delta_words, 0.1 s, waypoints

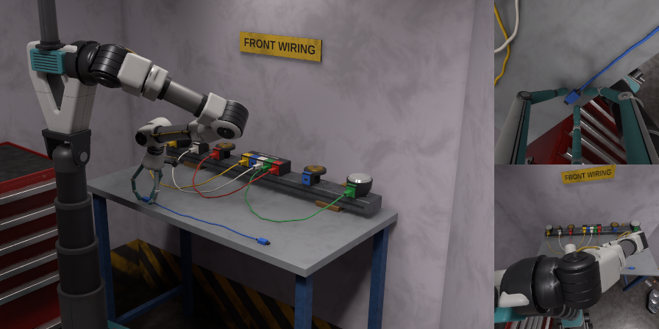R -374 869 2161, -21 96 18, -48 5 -88, 37, tips 0 -26 200, 20 11 198, -22 13 199. Base. Camera 885, 0 32 95, 100 0 0

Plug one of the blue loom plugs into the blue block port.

R left 1 down 3 away 1 tipaway 0 open 2t500500500i501501501m500500500 B500500500
